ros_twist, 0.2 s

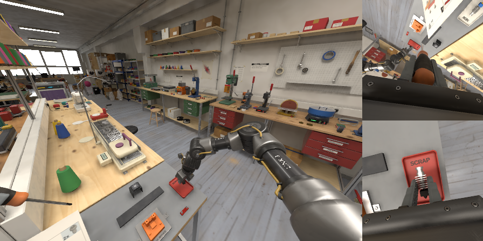R 614 -224 61, 32 14 -94, 40 -92 -1, 21. L 429 261 432, 20 -55 -81, 75 62 -24, 31. Base. Camera 137 -34 675, 85 -33 -40, -36 -93 0

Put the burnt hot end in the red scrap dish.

right_twist: {linear: {x: 0.000, y: 0.000, z: 0.000}, angular: {x: 0.00, y: 0.00, z: 0.00}}
right_gripper: {position: 0.000}
left_twist: {linear: {x: 0.000, y: 0.000, z: 0.000}, angular: {x: 0.00, y: 0.00, z: 0.00}}
left_gripper: {position: 0.000}
cmd_vel: {linear: {x: 0.000, y: 0.000}, angular: {z: 0.00}}
